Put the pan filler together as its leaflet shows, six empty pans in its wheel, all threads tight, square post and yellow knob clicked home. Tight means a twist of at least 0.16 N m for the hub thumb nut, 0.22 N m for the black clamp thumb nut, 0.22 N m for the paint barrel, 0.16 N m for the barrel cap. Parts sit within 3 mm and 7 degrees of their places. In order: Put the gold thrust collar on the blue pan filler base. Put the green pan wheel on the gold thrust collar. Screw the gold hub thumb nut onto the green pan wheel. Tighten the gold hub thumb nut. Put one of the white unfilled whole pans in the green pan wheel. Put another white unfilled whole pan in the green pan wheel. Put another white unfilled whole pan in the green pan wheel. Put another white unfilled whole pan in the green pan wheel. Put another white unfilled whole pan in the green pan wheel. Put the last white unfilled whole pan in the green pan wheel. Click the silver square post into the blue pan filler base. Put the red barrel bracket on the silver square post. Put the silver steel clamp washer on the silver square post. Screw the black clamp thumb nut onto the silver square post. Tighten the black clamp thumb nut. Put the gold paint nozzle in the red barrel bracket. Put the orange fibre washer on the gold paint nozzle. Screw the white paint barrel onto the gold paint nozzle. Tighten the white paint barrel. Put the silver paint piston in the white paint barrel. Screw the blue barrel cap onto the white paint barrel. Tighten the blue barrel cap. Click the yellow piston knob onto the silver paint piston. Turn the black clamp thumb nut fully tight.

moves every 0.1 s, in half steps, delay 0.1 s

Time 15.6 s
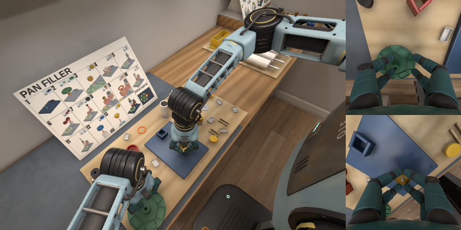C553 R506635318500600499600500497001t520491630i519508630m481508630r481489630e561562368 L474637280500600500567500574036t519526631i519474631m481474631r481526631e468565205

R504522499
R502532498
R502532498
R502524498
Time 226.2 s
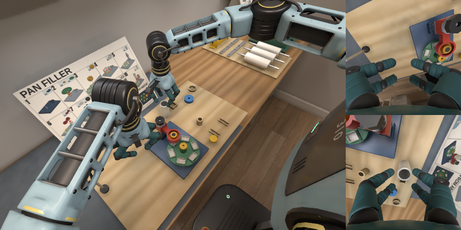C553 R488624363501600500409501542036t519474631i519526631m481526631r481474631e563554370 L470615304501600501588498547024t519520609i519480609m481480609r481520609e462561228

L399500417
L400502420
L409504426e513488448
L429514440e509490467
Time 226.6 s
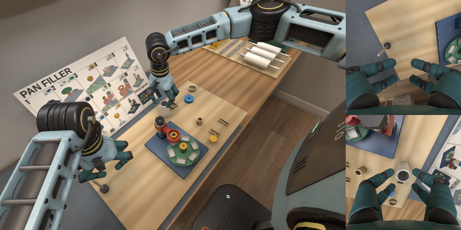C553 R487624363500600500408500539036t519474631i519526631m481526631r481474631e562554370 L452615290501600500588499547024t519520609i519480609m481480609r481520609e464560214

L451522459
L476520479
hold
L500502498
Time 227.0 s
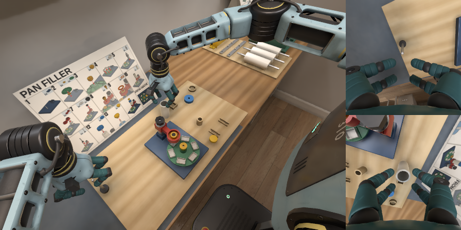C553 R487624363500600500408500539036t519474631i519526631m481526631r481474631e562554370 L441618282501600500588499547024t519520609i519480609m481480609r481520609e465559209

hold
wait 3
R504500503 L505498503
R505500503
hold
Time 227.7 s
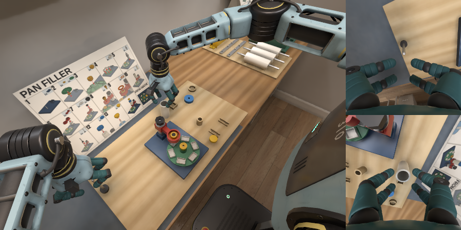C553 R487624363500600500408500539036t519474631i519526631m481526631r481474631e562554370 L441619282500600500588500547024t519520609i519480609m481480609r481520609e465559209

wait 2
L502498500
Lt500500501i500500501r500501501
Lt500505507i500495507m500495507r500506507
Lt500518518i500481518m500481518r500520518
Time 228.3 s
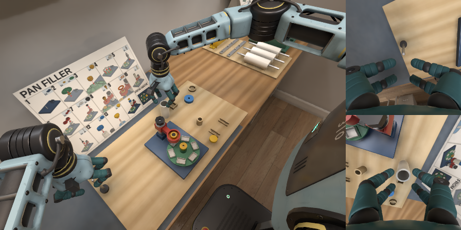C553 R487624363500600500408500539036t519474631i519526631m481526631r481474631e563554370 L441619282500600500588500547025t519520610i519480609m481480609r481520609e465559210

Lt500533521i500465521m500464521r500535521
Lt500537513i500464515m500464515r500535515
Lt500525504i500471505m500471505r500528505
hold
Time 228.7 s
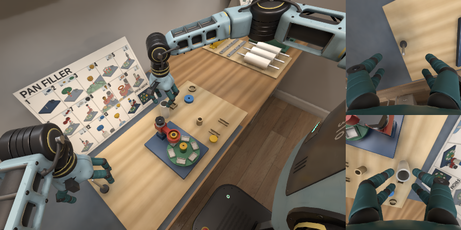C553 R487624363500600500408500539036t519474631i519526631m481526631r481474631e563554370 L441619282500600500588500547097t519558632i519445632m481445632r481555631e465559210

Lt500505499
Lt500503500
R502500498 Lt500496500i500507500m500507500r500493500
R502508498 Lt500487500i500513500m500513500r500487500
R504518499 L504496501t500488500i500512500m500512500r500488500
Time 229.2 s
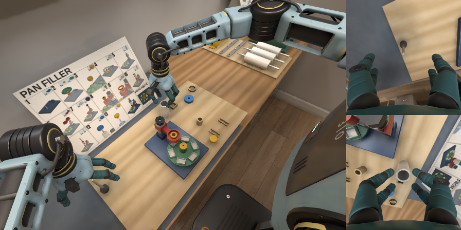C553 R487624363500600500408500539036t519474631i519526631m481526631r481474631e563554370 L441619282500600500588500547112t519565631i519435631m481435631r481564631e465559210

R504530501 Lt500489500i500512500m500511500r500488500
R504536501 Lt500488500i500512500m500511500r500488500
R502532500 Lt500488500i500512500m500512500r500488500
R502522498t500506500i500495500m500495500r500506500 Lt500488500i500512500m500511500r500488500
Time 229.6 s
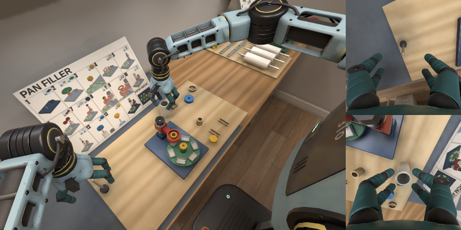C553 R487629363500600500408500539036t519474631i519526631m481526631r481474631e562556369 L441618282500600500588500547081t519548631i519451631m481450631r481549631e465559210

R502512498 L502498498t500488500i500512500m500511500r500488500
Rt500506500i500495500m500495500r500506500 Lt500488500i500512500m500512500r500488500
R504500501t500506500i500495500m500495500r500506500 Lt500488500i500512500m500512500r500488500
Rt500506500i500495500m500495500r500506500 Lt500488500i500512500m500512500r500488500
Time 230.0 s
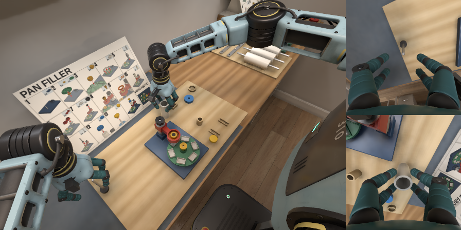C553 R487632363500600500408500539025t519480631i519521631m481522631r481479631e562558369 L441618282500600500588500547051t519533631i519465631m481464631r481534631e465559210

Rt500506500i500495500m500495500r500506500 Lt500495500i500511500m500512500r500489500
Rt500506500i500495500m500495500r500506500 Lt500495500i500506500m500506500r500495500
Rt500504498i500494498m500494498r500506498 Li500505500m500506500r500496500
Rt500509495i500485494m500485494r500515493 Lt500494499i500506498m500506498r500494498
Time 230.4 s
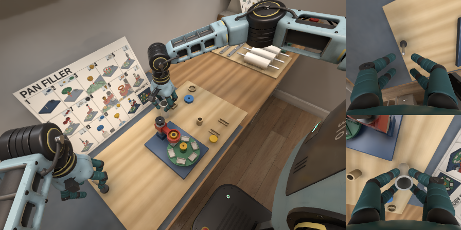C553 R487632363500600500408500539016t519486632i519518632m481518632r481484632e562558369 L441618282500600500588500547029t519523631i519477631m481477631r481522631e465559210

Rt500514493i500477489m500476489r500523488 Lt500499500i500501500m500502500r500499500
Rt500514493i500476488m500476488r500524487 Lr500499500
Ri500477489m500477489r500523488 Li500499501r500501501
hold
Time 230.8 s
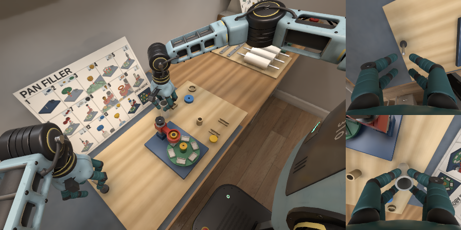C553 R487632363500600500408500539010t519489630i519515630m481516631r481486631e562558369 L441618282500600500588500547023t519519631i519480631m481480631r481520631e465559210

Rt499511495
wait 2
R504492499
R504482499500498500500
R504462499500492500500
R502440498500486500500
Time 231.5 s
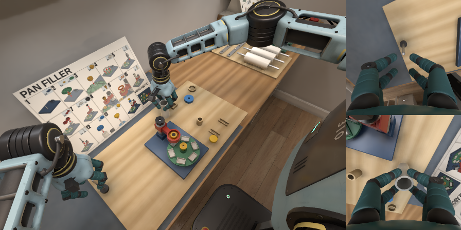C553 R487631363500600500408500539010t519489629i519515630m481515630r481487631e562558369 L441618282500600500588500547024t519520631i519480631m481479631r481520631e465559210

R504412491500480500500
R508392479500476500500
R515384460500474500500
R520386443500472500500
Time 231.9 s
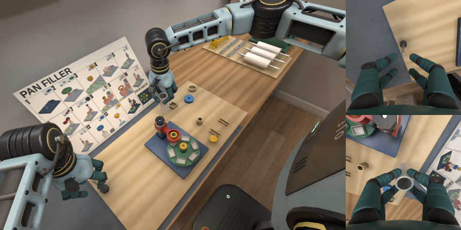C553 R488618362500600501404500529010t519489629i519515630m481515630r481487631e564551371 L441618282500600500588500547024t519520631i519480631m481479631r481520631e465559210

R525404419500472500500
R531422402498472498500
R534448387498474498500
R535470381498474498500
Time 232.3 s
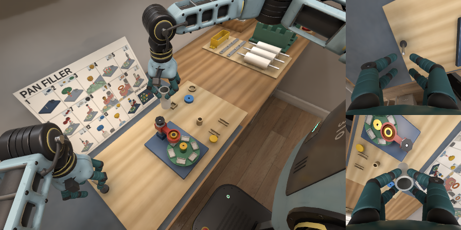C553 R491600349499600501401499513010t519489629i519515630m481515630r481487631e565542371 L441618282500600500588500547024t519520631i519480631m481479631r481520631e465559210

R534504385500472500500
R532534398500472500500
R523554429498474500500
R514558462498478498500t499510496i501477489m501478489r501523488
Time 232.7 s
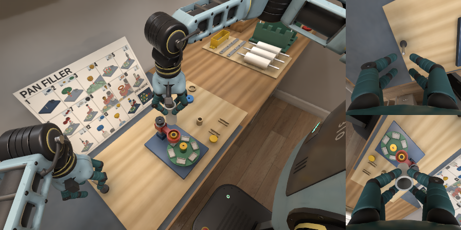C553 R496599330499600501400499496010t519489629i519515630m481515630r481487631e562541368 L441618282500600500588500547024t519520631i519480631m481479631r481520631e465559210

R507542487
hold
hold
Ri501478489m501478489r501523488
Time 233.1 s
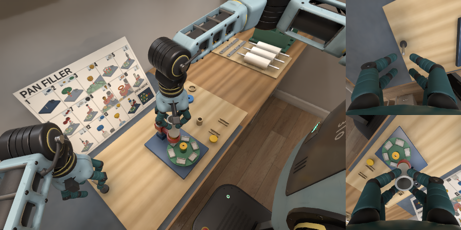C553 R497607325500600501401500487010t519489630i519515630m481515630r481487631e561545367 L441618282500600500588500547024t519520631i519480631m481479631r481520631e465559210

hold
hold
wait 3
R504500501499500504500i501478490m501478490r501523489
R502502502501500504500i501478490m501478490r501523489
